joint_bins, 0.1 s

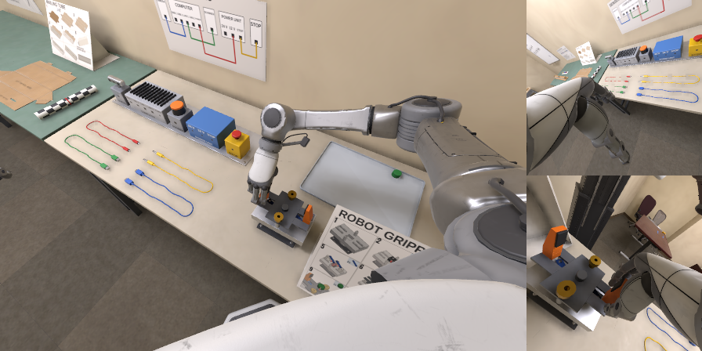R joints 54 50 -72 89 -70 74 81, 468 -136 138, -1 2 -100, -74 67 2, 35, tips 14 25 134, 26 76 135, 7 76 135, -11 44 71. L joints 1 80 8 144 62 -81 53, 473 399 372, 0 0 -100, -100 0 0, 104, tips 9 10 133, 25 -112 135, 6 -113 135, -11 -113 131. Torso joints 844. Base. Camera 125 -21 733, 56 -18 -81, -30 -95 0

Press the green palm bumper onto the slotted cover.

132 132 131 134 132 132 133 86 128 128 128 128 128 128 128 128 128 128 128 128 128 128 128 128 128 128 128 255 128 128 128 128 128 128 128 128 128 128 128 128 128 128 128 128
